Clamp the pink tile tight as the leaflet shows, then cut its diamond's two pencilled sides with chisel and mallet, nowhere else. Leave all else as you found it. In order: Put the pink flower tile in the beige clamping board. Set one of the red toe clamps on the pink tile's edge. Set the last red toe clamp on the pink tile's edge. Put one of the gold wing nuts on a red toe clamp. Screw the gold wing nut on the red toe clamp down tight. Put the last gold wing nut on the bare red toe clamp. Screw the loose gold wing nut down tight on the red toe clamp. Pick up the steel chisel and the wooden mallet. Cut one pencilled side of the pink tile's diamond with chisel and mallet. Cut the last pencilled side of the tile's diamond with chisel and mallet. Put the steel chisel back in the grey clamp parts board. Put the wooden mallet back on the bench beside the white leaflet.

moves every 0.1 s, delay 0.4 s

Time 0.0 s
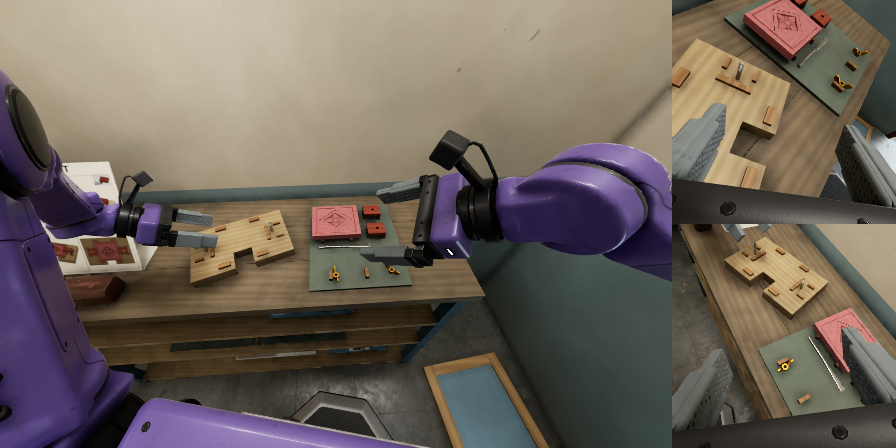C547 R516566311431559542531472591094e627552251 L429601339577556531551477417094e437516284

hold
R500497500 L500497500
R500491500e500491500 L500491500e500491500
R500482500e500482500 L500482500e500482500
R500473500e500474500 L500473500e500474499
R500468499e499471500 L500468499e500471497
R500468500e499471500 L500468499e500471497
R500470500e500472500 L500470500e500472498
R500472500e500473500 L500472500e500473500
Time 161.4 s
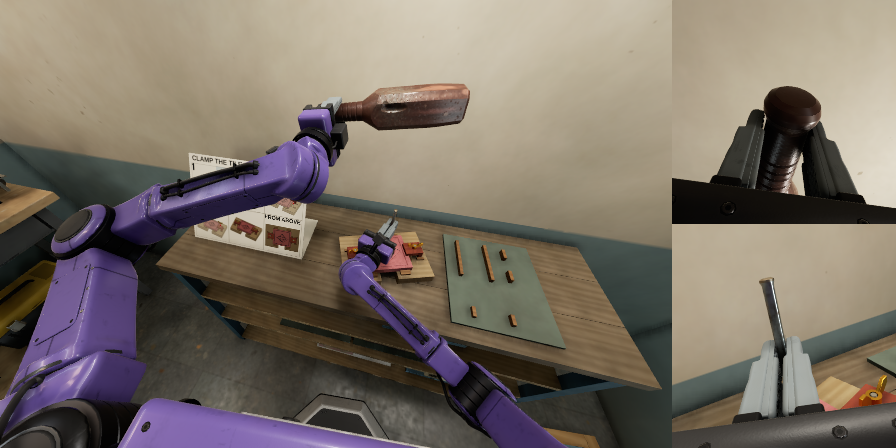C547 R545626368558496581581500442007e571638263 L502547374527495596484401499034e407573309

L507444495498501480500e502489504
L513345496495501473500e507449514
Re500500500 L511316497e513431516
L504417495e506468507
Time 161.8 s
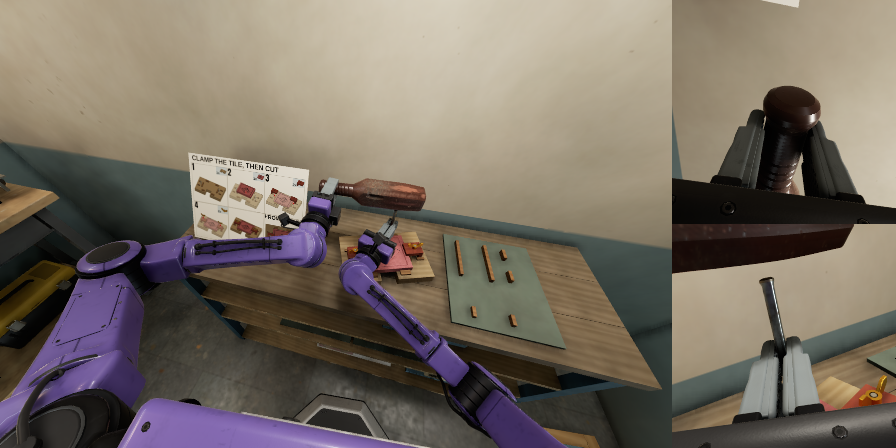C547 R545626368558496581581499442007e572638263 L499602375527498596508400495036e403591304

L499549495500501499500e497523495
L490659499502501521500e487558484
L484685502505501537500e489559482
L493581498502501516500e494525491
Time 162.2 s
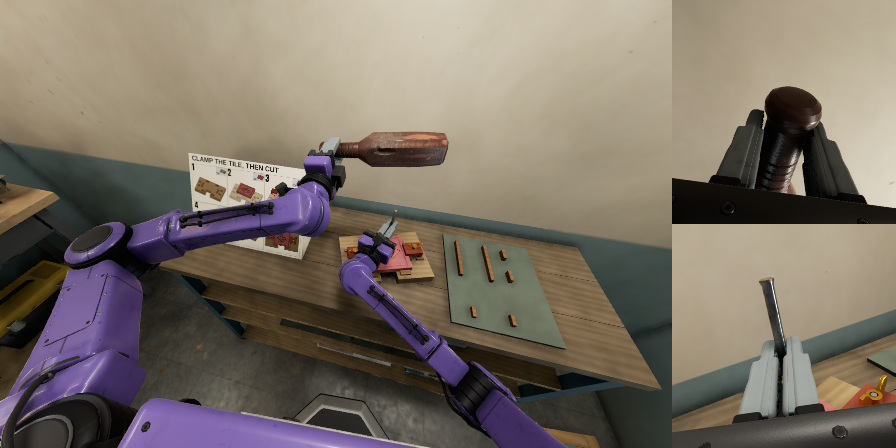C547 R545626368558496581582500442007e571638263 L501562375526495596485401499035e404582307

L507445495498500481500e505487506
L514345495495501474500e509449515
Re500500500 L511316496497501480500e513431516
L504418495e504468506
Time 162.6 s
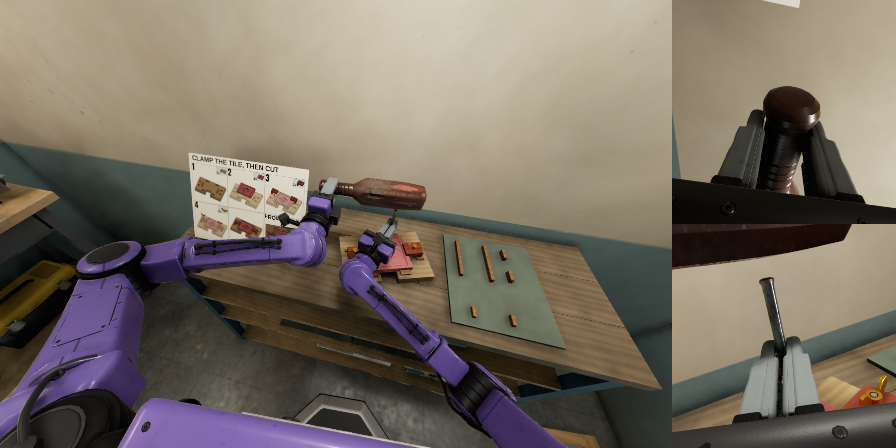C547 R546626368558496581581500442007e572638263 L499603375527498596507400496035e403591304

L499550495500501499500e496522495
L490659499502500521500e488557485
L484686501505500538500e490559483
L493582498502501516500e495526491
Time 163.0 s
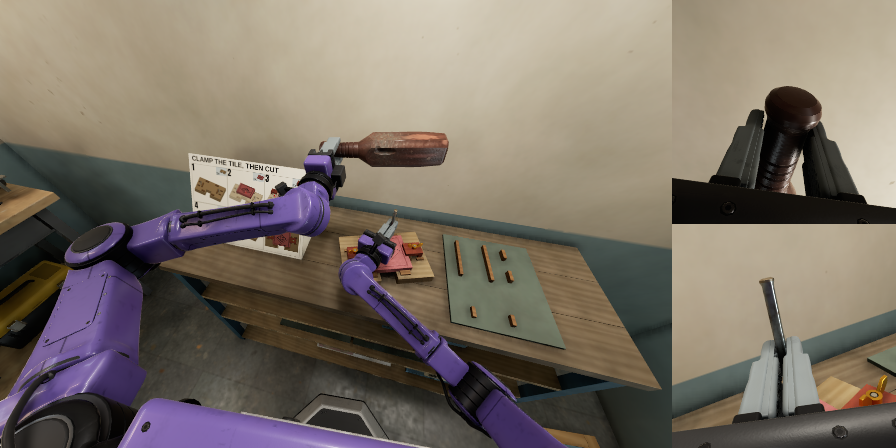C547 R545626368558496581582500442007e571638263 L501569376527495596486401499035e404582307

R501500499 L507445495498501481500e502489504
R502497498 L513346495495501474500e510447515
R505495497e501500500 L512305496e515425517
R507494494e504502495 L510350490498501491500e516436513
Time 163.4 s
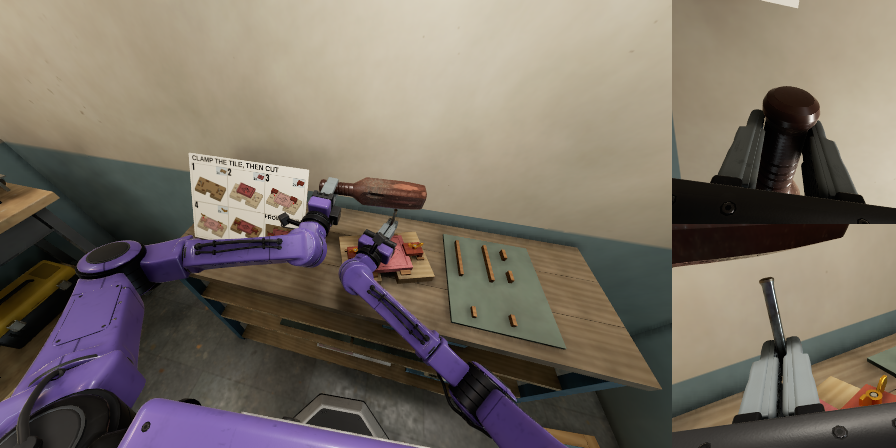C547 R545626368558496581581499442007e572638263 L499602375527498596507400496036e403591304

R508496493 L510413486e514463508
R505500494 L508466488
R503505497
hold
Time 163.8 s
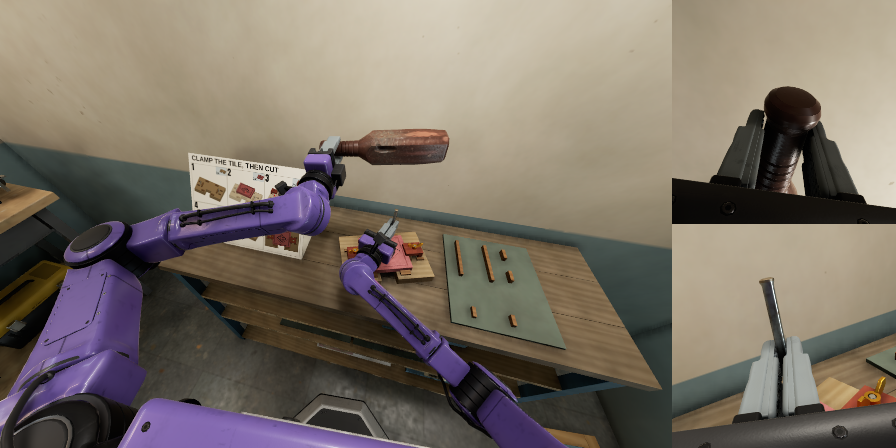C547 R546626367558496581581500442007e571638263 L501561375526495596485401499035e404581307

hold
L500498499
hold
hold
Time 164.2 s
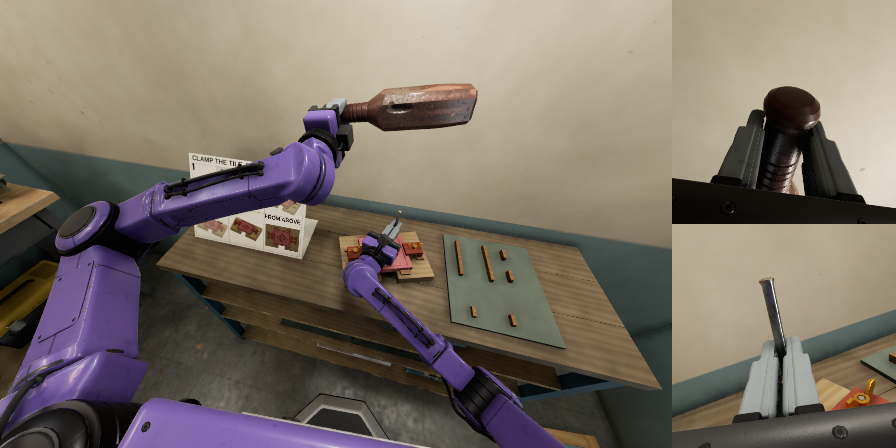C547 R548626366558496581582500442007e573639261 L504547372527496596485401500034e408571309

hold
L499567500
L498636500501500501500
L491698501503500522500
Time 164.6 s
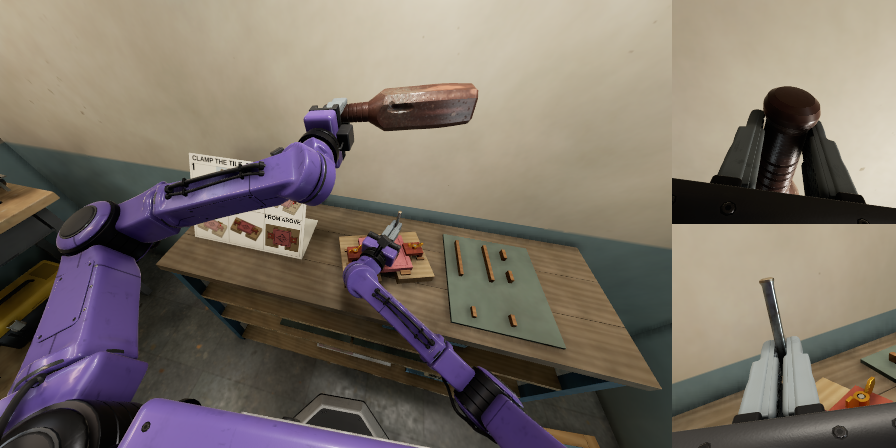C547 R548626366558496581582500442007e574639261 L504547372527495596485401500034e409571310

L485696499505501539500
L493583496502501517500
L506444494498501480500e503488504
L513345496495501474500e508448513
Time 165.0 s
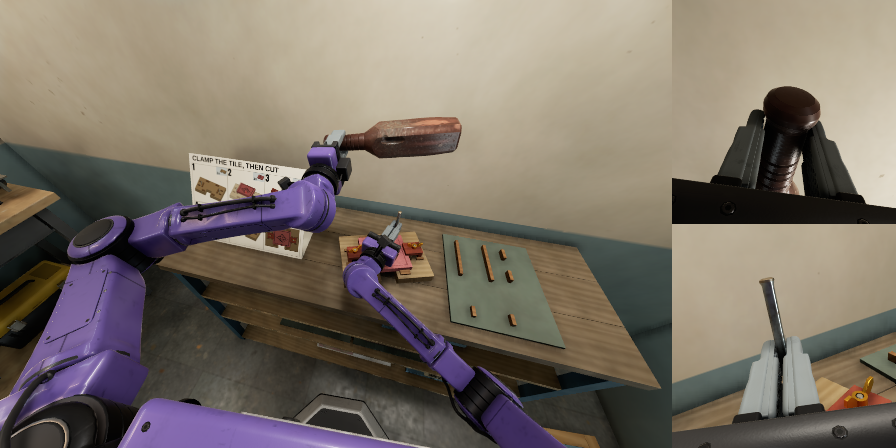C547 R548626366558496581582500442007e574639262 L504571373527495596485401499034e407579309

Re500500500 L511316497e513432514
Re500500499 L504416495498501490500e505469506
L499549494500501499500e495523495
L490659499503500520500e490558487
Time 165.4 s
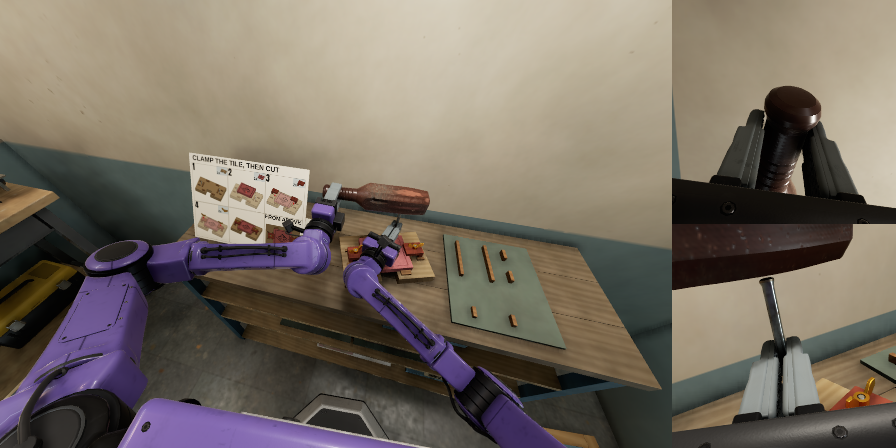C547 R548626366558496581581499442007e574639261 L503593373527496596495400497036e405591306

L484685502505500537500e490560484
L493581499502501516500e496526492
L507444495498501482500e502488504
L513345495495501475500e510446514
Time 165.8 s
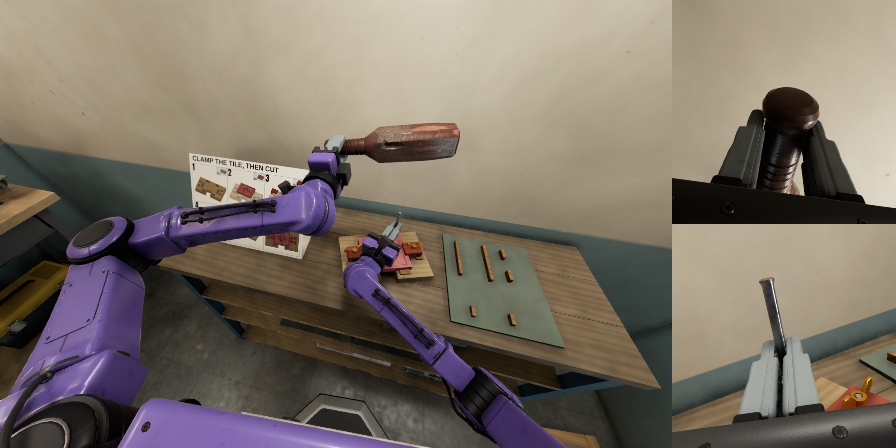C547 R548626366558496581582500442007e573639262 L504572373527495596486401499034e406580309

Re500500500 L511317496497501482500e513430515
L504418495
L499550494500501500500
L490660499502500522500
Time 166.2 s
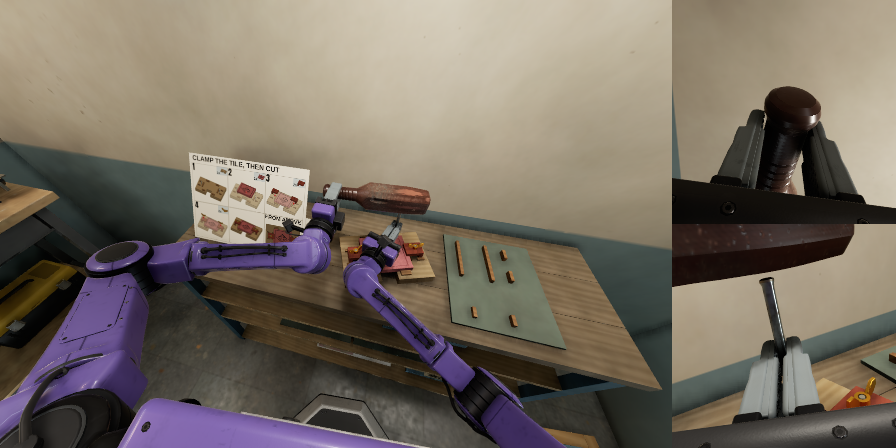C547 R548626366558496581581499442007e574639261 L503593373527496596495400498034e405592305

L484685501505500538500
L493581499502501516500e495525492
R501500499 L507444495498501480500e504489504
R503497498 L512345495496501473500e508451512
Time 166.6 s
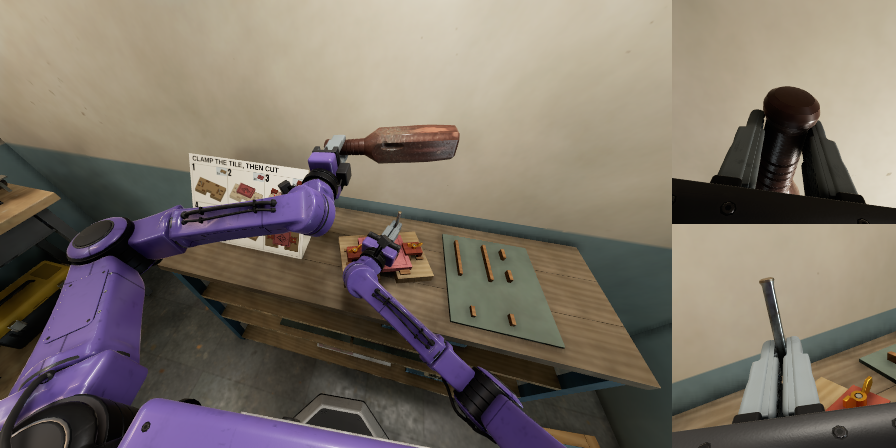C547 R548626366558496581582500442007e573639262 L504572373527495596487401499034e406580309

R505495497 L511306496497501480500
R508494495501500500500 L509349491
R508496493 L511413486
R506500494 L509466488
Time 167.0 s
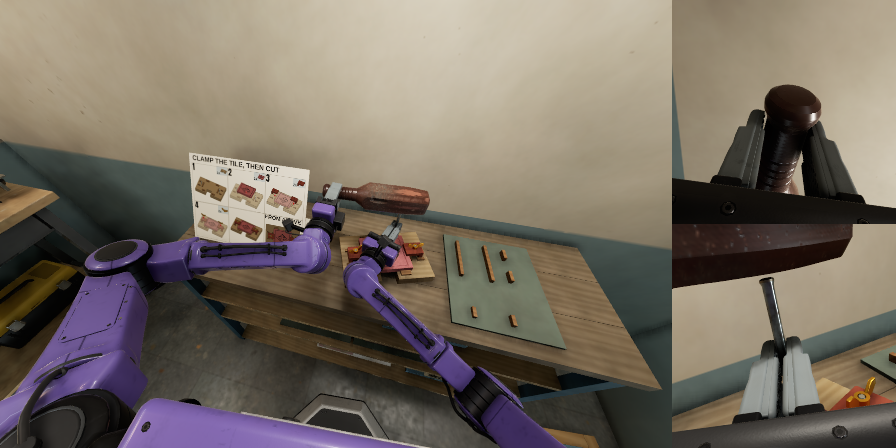C547 R548626366558496581581500442007e574639261 L503593373527497596497400498036e405591306

R503505497
hold
hold
L499498499500500496500
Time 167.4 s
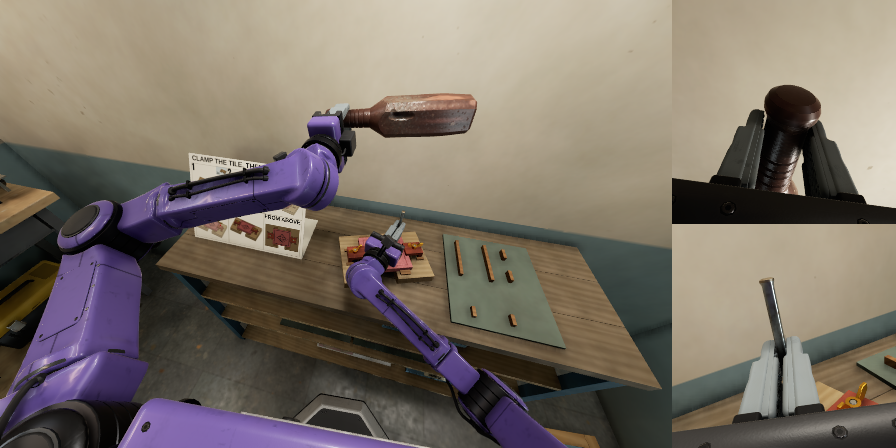C547 R550625365558495582582500442007e576639261 L506548371528497596487401500035e409571310

hold
hold
L500498499501500496500
hold
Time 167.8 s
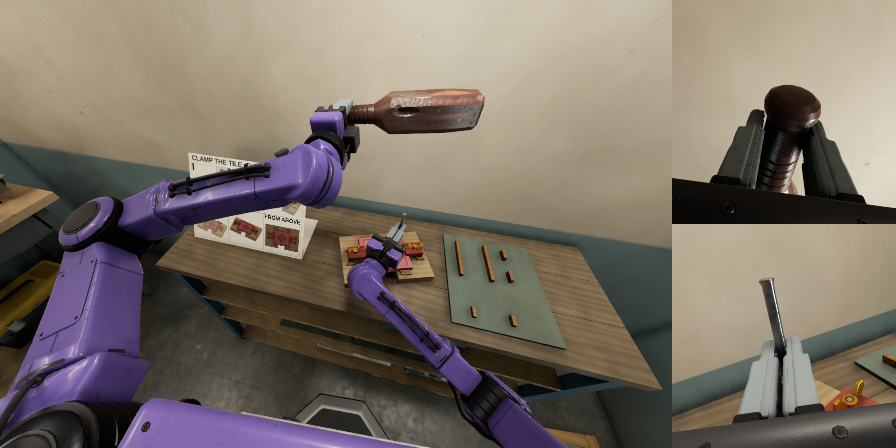C547 R551626364558495581581500442007e577639259 L507547370528496596487401500035e410570310

L500498499
hold
L500536500
L500601500500499497500
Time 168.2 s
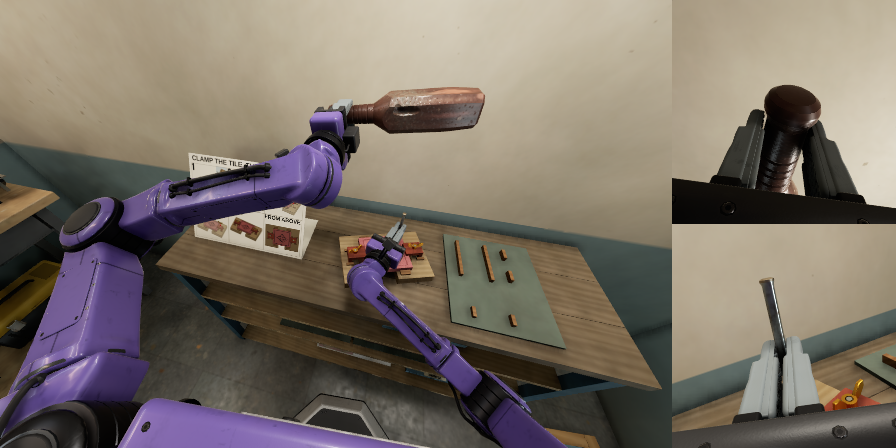C547 R551626364558495581582500442007e577639259 L507547370528495596485401500035e410570310

L495667500501499510500
L487706500504500533500
L489644497504501530500
L500511495500501497500e498507498
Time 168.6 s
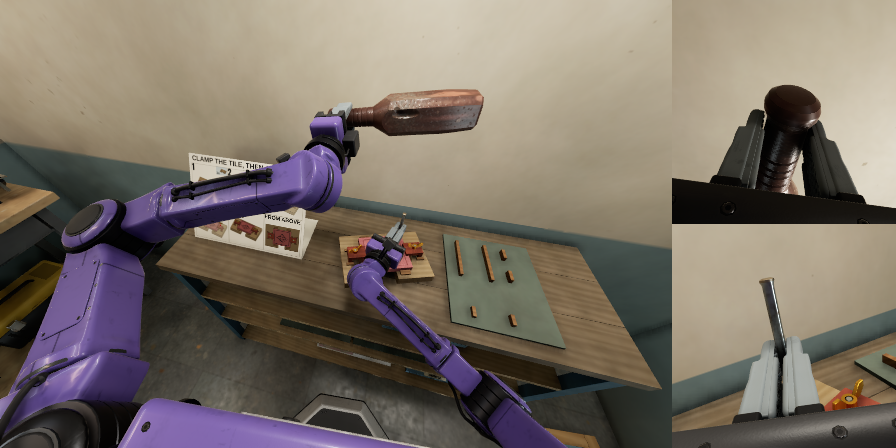C547 R551626364558495581582500442007e576639260 L507552371528495596484401499034e410571310

L511387495496501474500e504468508
Re499500500 L513314498495501475500e511434513
L508355496498501484500e507445509
L502483494e499498500
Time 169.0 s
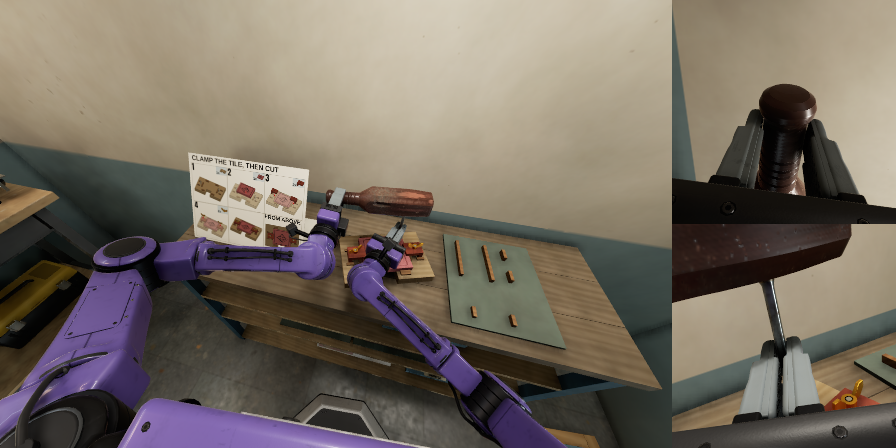C547 R551626364558495581581500442007e577640259 L504604371527496596506400494036e407591307

L494610496502501508500e491545491
L485689502505500533500e489565486
L487642500505501530500e492545488
L500512496500501497500e499507498
